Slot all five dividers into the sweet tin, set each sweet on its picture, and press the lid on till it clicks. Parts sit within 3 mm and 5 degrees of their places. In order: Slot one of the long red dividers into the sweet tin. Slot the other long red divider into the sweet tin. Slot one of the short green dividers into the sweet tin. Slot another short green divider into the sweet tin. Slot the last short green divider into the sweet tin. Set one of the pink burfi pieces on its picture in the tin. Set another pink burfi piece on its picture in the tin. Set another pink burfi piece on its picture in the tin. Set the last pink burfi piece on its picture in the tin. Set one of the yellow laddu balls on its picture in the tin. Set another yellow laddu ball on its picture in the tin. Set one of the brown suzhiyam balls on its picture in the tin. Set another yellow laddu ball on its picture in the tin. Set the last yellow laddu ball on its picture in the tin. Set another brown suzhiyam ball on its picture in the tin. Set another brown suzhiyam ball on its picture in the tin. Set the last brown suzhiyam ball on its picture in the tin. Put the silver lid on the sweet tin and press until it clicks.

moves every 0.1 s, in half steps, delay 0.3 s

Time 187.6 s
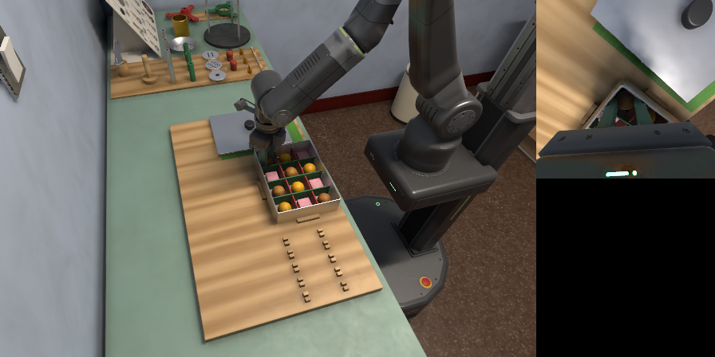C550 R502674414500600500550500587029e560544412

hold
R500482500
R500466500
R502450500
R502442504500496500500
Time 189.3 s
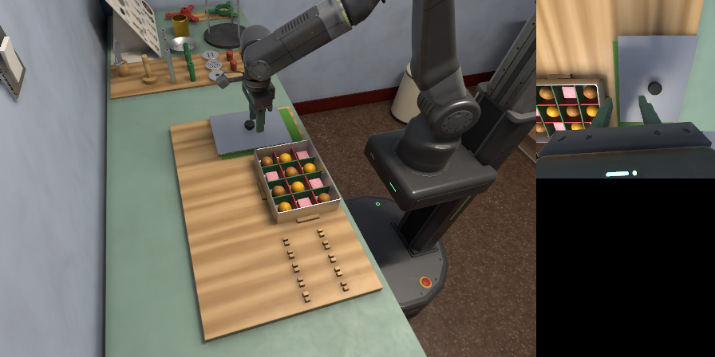C550 R494659436500600500459500591046e563541424

R490528536502456502500
R497526518500478500500
R500514506500492500500
R500504500
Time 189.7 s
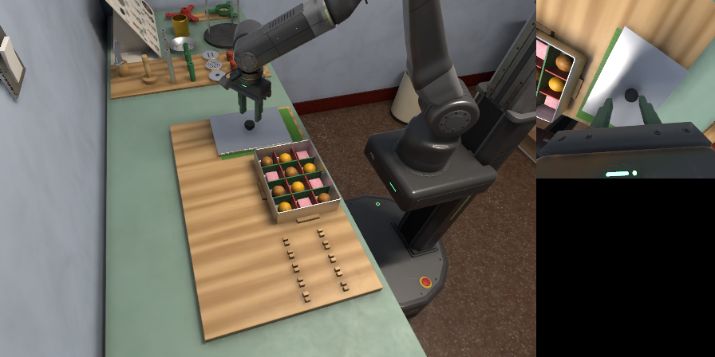C550 R489663448500600500418500558046e557544429

hold
hold
hold
hold
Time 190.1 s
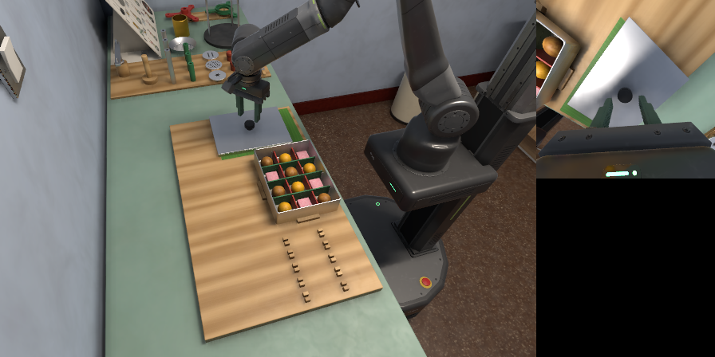C550 R488667451500600500413500549046e554546431

R502498498
hold
hold
R502498498
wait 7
R504508500
R504520502
R504532502
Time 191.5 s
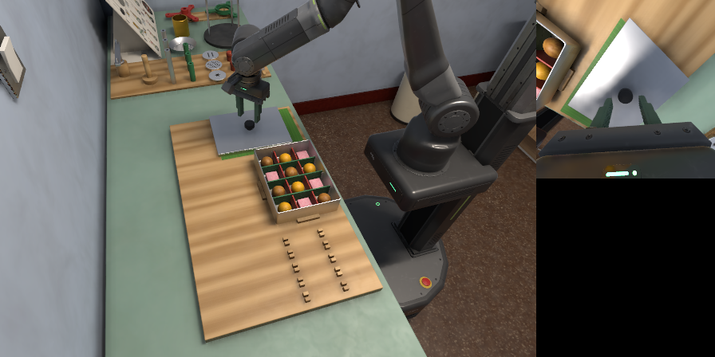C550 R488667451500600500413500549046e554546431

R504538500
R504534500
R502526500
hold
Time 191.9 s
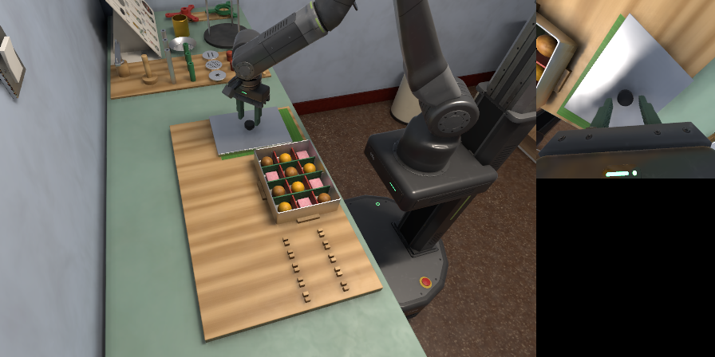C550 R488671451500600500413500549046e552548431

R502502498
R502498498502500500460
R502500498502500500460
R502500500500500500460
